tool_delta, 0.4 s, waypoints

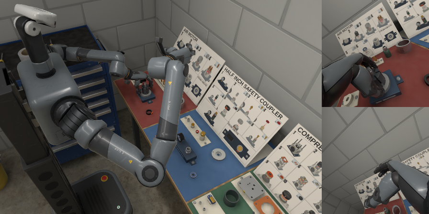R 63 574 903, -18 32 93, 98 5 17, 81, tips 17 -2 124, 28 96 125, 6 96 125, -13 40 67. L -94 976 1113, 23 97 -2, -82 18 -54, 57, tips 17 -9 124, 27 -83 125, 6 -83 125, -13 -40 66. Base. Camera 1861, 0 71 70, 100 0 0

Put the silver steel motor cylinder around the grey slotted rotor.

R415515563489463501501t500499500i500500500m500500500r500500501 L497482427501498496499t500499500i500501500m500500500r500500501 B500500500
